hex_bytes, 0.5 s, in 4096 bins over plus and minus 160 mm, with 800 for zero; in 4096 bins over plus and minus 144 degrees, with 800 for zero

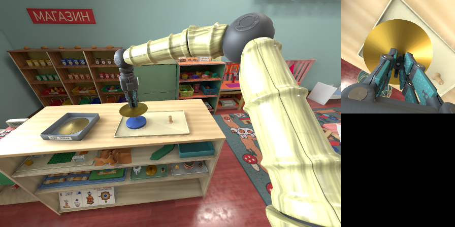R -213 352 617, 0 100 0, 91 0 43, 17. Base. Camera 501, 0 57 82, 100 0 0

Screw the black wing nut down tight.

8008028037FE800B57FF1800800800
